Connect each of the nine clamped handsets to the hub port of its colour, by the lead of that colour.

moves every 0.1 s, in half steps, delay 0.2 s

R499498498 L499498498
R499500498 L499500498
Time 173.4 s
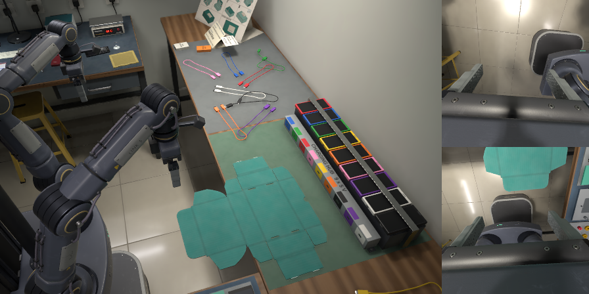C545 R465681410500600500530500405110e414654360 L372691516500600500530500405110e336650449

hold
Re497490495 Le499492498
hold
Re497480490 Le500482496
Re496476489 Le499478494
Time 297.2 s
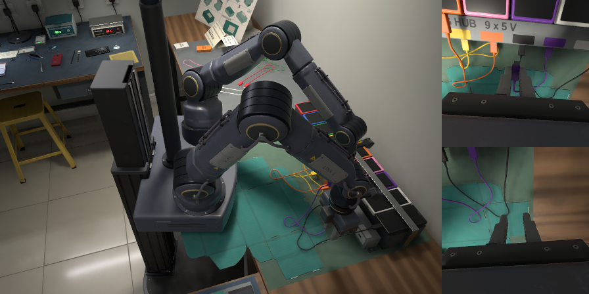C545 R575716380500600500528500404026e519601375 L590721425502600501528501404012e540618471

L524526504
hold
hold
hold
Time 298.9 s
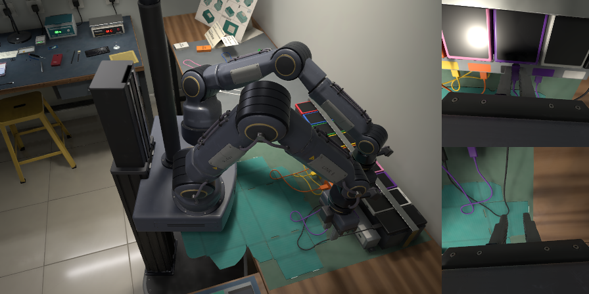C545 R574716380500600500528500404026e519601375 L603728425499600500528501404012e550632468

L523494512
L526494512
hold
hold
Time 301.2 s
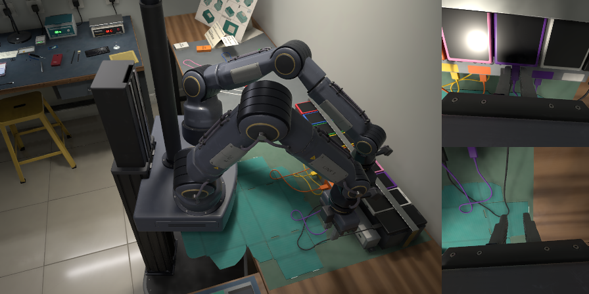C545 R575716380500600500528500404026e519601375 L604728425503600501528500404022e549631468

R489498537500516500500 L488458519498506501500
R484498566500530500500 L480456547498526501500
R478498591500546500500 L470468581500548500503
R474498607500558500500 L465482601500562500500
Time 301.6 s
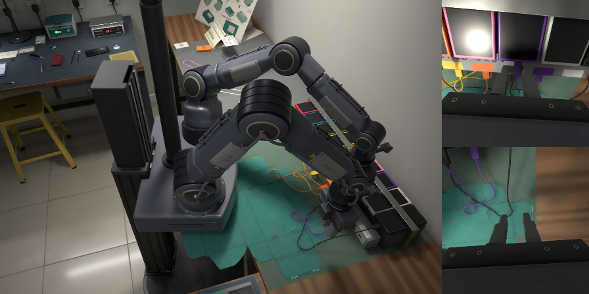C545 R574716383500600500523500403023e519601377 L603724427502600501526500403023e547628470

R473498617500564500500 L462488607501568502500
R472498620500566500500 L462492607501570502500
R473498617500566500500 L464492606501570502500
R471498618500566500500 L462492607501572502500
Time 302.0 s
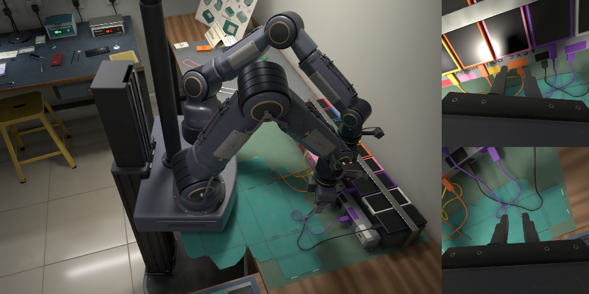C545 R569716405500600500484500401023e520598388 L596719446502600500485500401026e544616487

R471500618500566500500 L462492607501572502500
R473500621502566499500 L463492609501574502500
R473498621502566499500 L463492609501572502500
R471498615500564500500 L463494604501570502500
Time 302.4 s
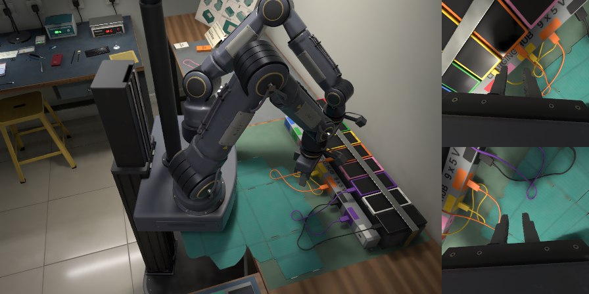C545 R563716433500600499435499424023e519597410 L587717471501600499433500426026e537609511

R472498613500564500500 L463494604500570500500
R474500607502556499500 L465496601500564500500
R476498596502544499500 L467496592503554501500
R482498574502526499500 L472496573503534501500
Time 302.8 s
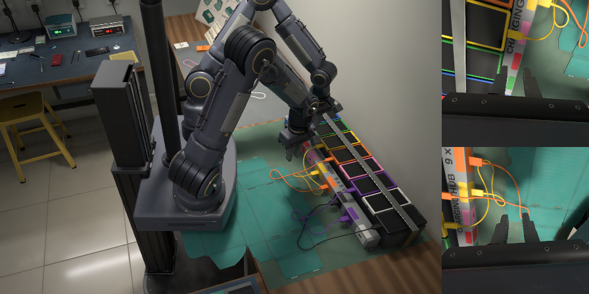C545 R558716454500600499410499456023e515599425 L581717491500600499407500463026e531607524

R488498554 L479496555
R491500528 L488498531
L496500512500500500500
hold
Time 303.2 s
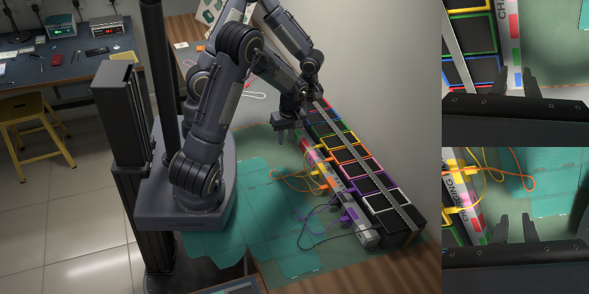C545 R554716471500600499403500476023e510602437 L575716508500600500401500489026e523605533

L498498497
hold
hold
hold
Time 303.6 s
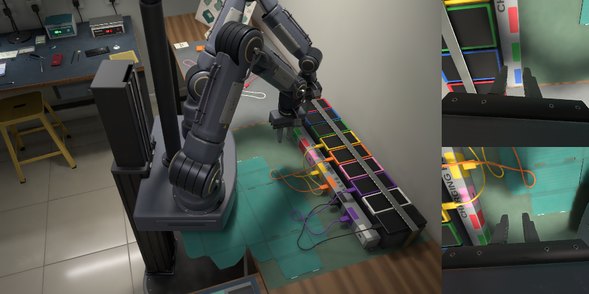C545 R554716473500600500403500476023e510602437 L575716509500600500401500489026e522605533

R500500496 L500498496
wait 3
R497498499
B500504502
B498512506
